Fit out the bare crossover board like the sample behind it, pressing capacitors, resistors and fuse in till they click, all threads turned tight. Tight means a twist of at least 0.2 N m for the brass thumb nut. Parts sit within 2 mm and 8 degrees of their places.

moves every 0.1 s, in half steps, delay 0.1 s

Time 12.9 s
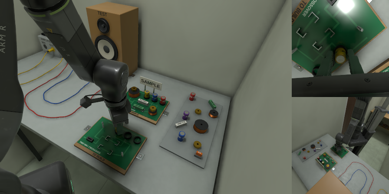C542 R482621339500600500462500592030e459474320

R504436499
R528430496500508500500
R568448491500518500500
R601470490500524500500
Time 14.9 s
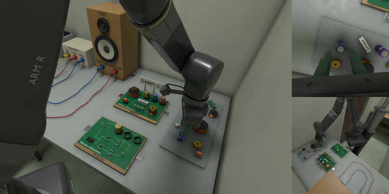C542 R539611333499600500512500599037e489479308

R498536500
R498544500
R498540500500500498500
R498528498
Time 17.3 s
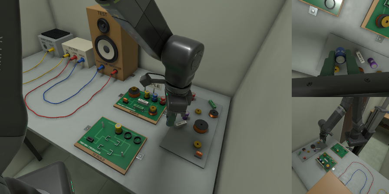C542 R522601334501600500498500600021e476470303

R379510500500474500500
R394518499500476500500
R412528499500480502500
R436544500502486502500
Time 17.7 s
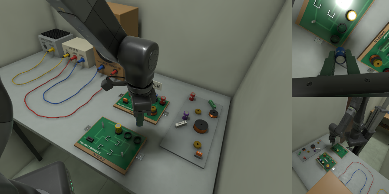C542 R498604334501600500479501598021e463466303

R457556501502490500500
R480550500500494500500
R494536499
R498518498
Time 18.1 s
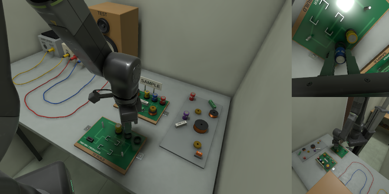C542 R490615334500600500473500596021e462470312

hold
hold
hold
R500506498
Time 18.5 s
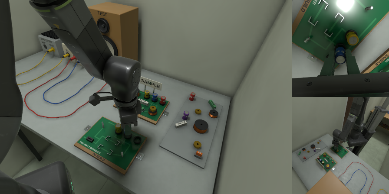C542 R490616334500600500473500596021e463471314

R502512498
R502514498
R500512500
R498512498
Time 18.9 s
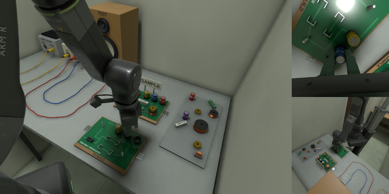C542 R491619334500600500473500596021e464473316

R498514498
R500518498
R500520498
R500524498
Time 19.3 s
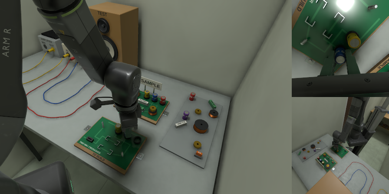C542 R490620334500600500473500596021e465474318

R500528498
hold
hold
R500514498
R500506498
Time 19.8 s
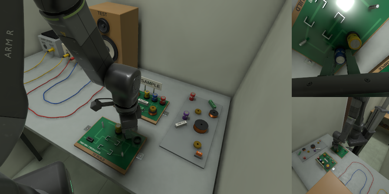C542 R490622334500600500473500596021e466475319

R500502498
R500498498
R500496498
hold
hold
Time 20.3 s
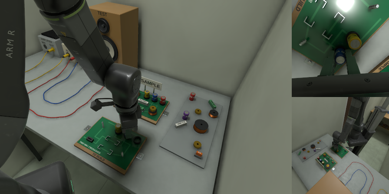C542 R490622334500600500473500596021e465475319

R500498498
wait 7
R500498498500500500510
R500498498500500500509
hold
hold
R498496498
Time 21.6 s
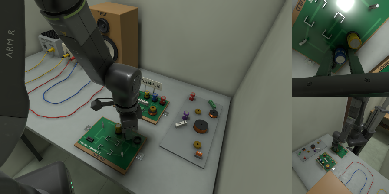C542 R491621334500600500473500596030e466475319

R498484498
R500466500
R505440503
R518426512
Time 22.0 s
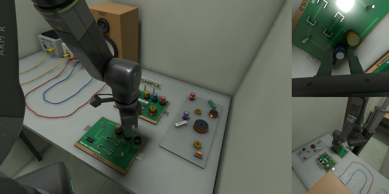C542 R491616334500600500473500596030e464472316

R547440535500502500500
R575466558
R592484574500502500500
R597492577500504500507
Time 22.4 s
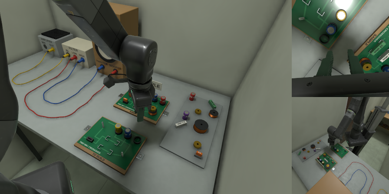C542 R502605344500600500474500597030e464469308

R599496578
R600500576500502500500
R600500576
R600500576502504498500
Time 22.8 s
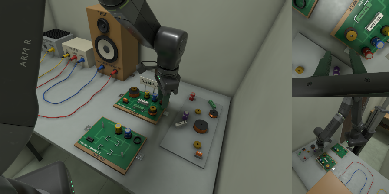C542 R524605361499600499476501597037e475477317

R599498578
R596500575
R589504569500502498500
R579508561
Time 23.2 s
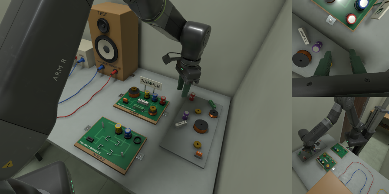C542 R545605377500600500478500598037e487490327

R568512554502502500500
R558518544502502500500
R539522529
R519520515
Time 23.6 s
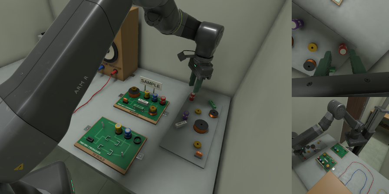C542 R559609388499600500479500598037e496505334

R507510504
hold
hold
R498500498
R498510498
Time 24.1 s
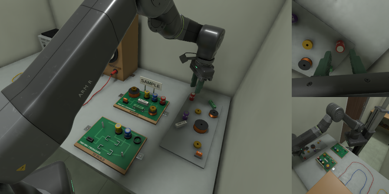C542 R561611390500600500479500598037e498510336

R497522497
R497536497
R498544498
R498540498
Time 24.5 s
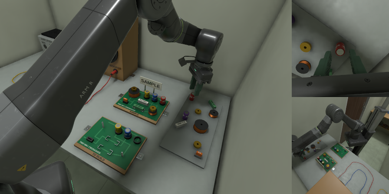C542 R560616389500600500479500598037e499512337

R500526498
R498512498
hold
hold
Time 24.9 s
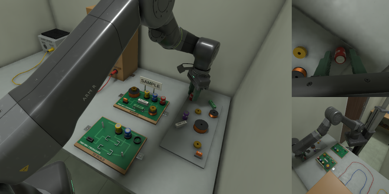C542 R560623389500600500479500598037e500515339

R500496498500500498464
hold
hold
hold
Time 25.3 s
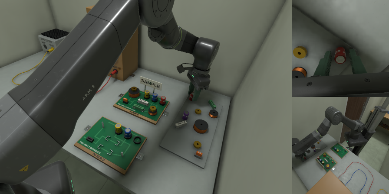C542 R560622389500600500479500598027e500515338

hold
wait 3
R498486498
R498468498
R497440497
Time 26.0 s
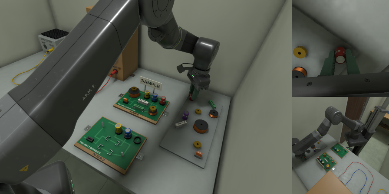C542 R560622389500600500479500598021e499514338

R492422492
R472422471
R450436448500498502500
R430456429500496502500
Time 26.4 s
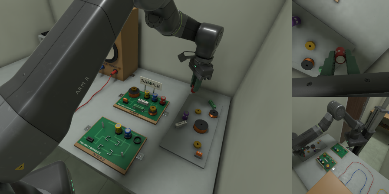C542 R558608387501600500479500598021e496504334

R418474418500494500500
R413488413500494500500
R411494412
R411498412498496502500
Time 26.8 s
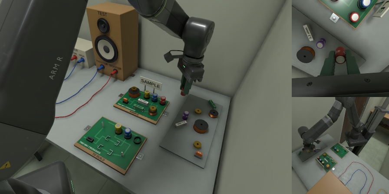C542 R541601371501600501476499597021e485486323

R411498412498494502500
R411500412500494500500
R413500413500496500500
R414504415500496500500
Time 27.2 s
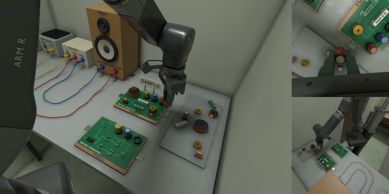C542 R522601352500600500472500596021e474474312

R419512420500494502500
R431520431
R445528445
R458542460498498500500
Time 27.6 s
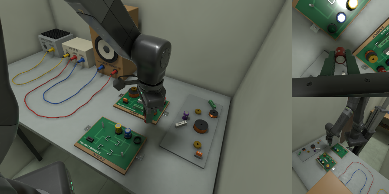C542 R506604336500600501469499595021e466467304

R471554473
R485550486500498500500
R495536495
R498518498
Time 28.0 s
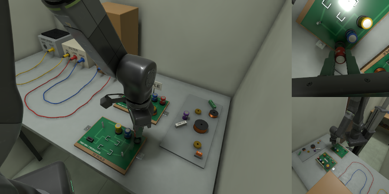C542 R499614330500600500468500595021e468470310

R500504498
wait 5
R500500498
hold
hold
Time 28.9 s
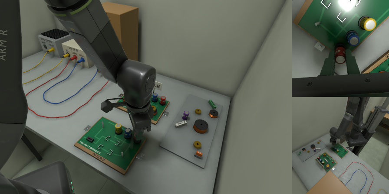C542 R499616330500600500468500595021e469472312

hold
R500504500
R500510500
R500514498
R498512498
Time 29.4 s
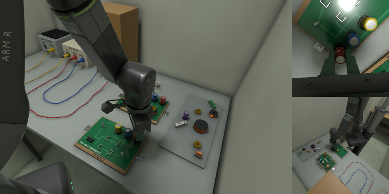C542 R499618330500600500468500595021e470473313

R498512498
R498514498
R500516500
R500518500
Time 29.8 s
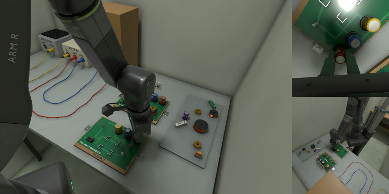C542 R499620330500600500468500595021e471474315

R500520500
R500520500
R500522500
hold
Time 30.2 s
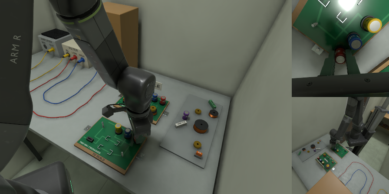C542 R499621330500600500468500595021e472475316

R500514498
R500508498
R500502500
R500498500
hold
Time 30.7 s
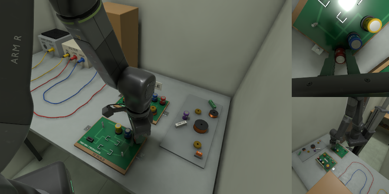C542 R499621330500600500468500595021e472475316

hold
R500498500500500500510
R500498500500500500509
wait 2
R498498498
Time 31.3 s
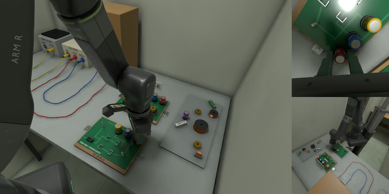C542 R499621330500600500468500595030e472475316

hold
R498492498
R500480498
R500458498
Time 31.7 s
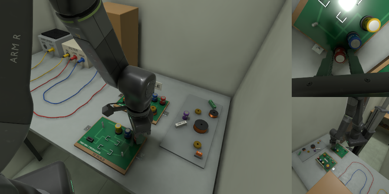C542 R499620330500600500468500595030e472475315

R504432501
R526428512500498500500
R563446529500496500500
R595472542500494500500
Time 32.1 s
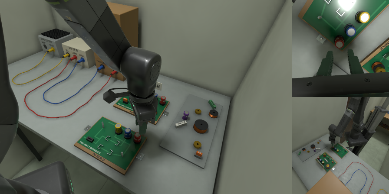C542 R503607332500600500467500594030e467468306

R610490549500494500500
R608502549500494500497
R600508547500494500500
R587516540500494498500
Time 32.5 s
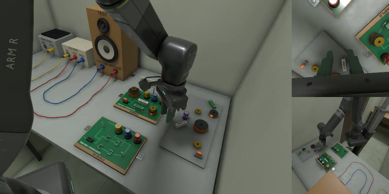C542 R526605342499600500462500593030e477473309

R575522533500496498500
R554526524
R530528513502498498500
R511520505
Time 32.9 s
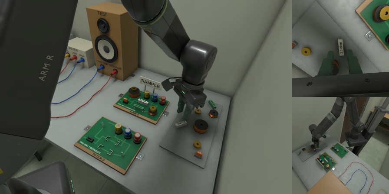C542 R541611349500600500460500592027e488482315

R502508500
R498500500500500500500
hold
hold
R498512498
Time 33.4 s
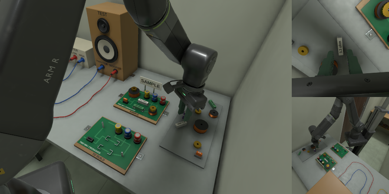C542 R541613349500600500460500591027e489484317

R498526498
R498542498
R498548498
R498542498
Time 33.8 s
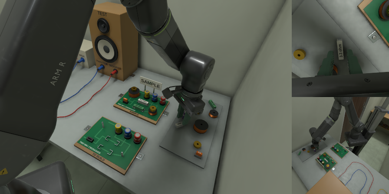C542 R541619349500600500460500591027e491487319

R498528500
R498514500
hold
hold
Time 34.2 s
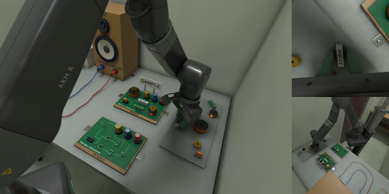C542 R541625349500600500460500591027e494491322

R500498498500500500474
hold
hold
hold
hold
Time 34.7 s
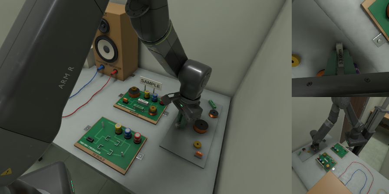C542 R541625349500600500460500591011e494491322

hold
R498486498
R498470498
R497444497
R493424496500492500500
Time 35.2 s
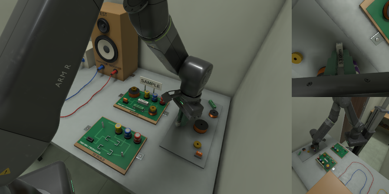C542 R541621349500600500460500591011e493489321

R468424489500468500500
R439436478500440500500
R422456472500424500500
R417474469500416500500
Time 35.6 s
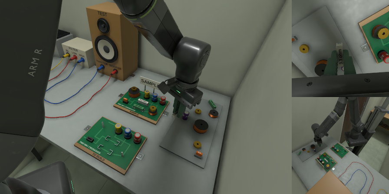C542 R532606346500600500434500575011e484479313

R414488471500414500500
R414494471500414500500
R415496469500414500500
R413498468504414501500
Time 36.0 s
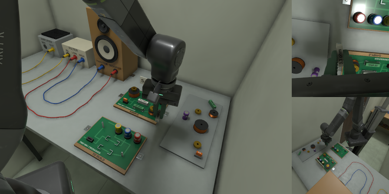C542 R514604340500600501402500521011e472471307

R412500470506414499500
R414502471505414497500
R414506471505414497500
R416514471505414497500
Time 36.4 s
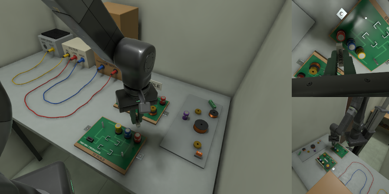C542 R496604334501600504409502458011e462465302

R424522475505422497500
R433532477505432497500
R451546483507450497500
R468556489506468499500
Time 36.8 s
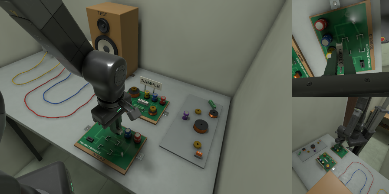C542 R480610329500600508445507417011e455464302

R485550495506484499500
R496534499504494499500
R500516500
hold
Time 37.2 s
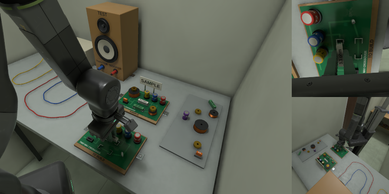C542 R477619328500599512454510412011e458470314

R500500498
hold
hold
R500504500502500500500
R500510500
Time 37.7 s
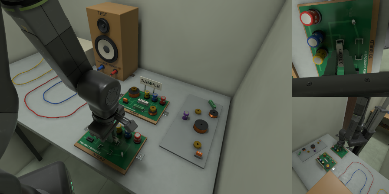C542 R477620328500599512454510412011e458471315

R500512500
R500510500
R501506496
R506502493498500500500
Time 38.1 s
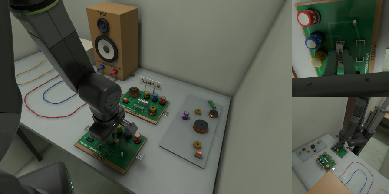C542 R477622328500599512454511412011e460473317

R512502490495502493500
R505502495494502488500
R498502498495500493500
R495502495496500499500
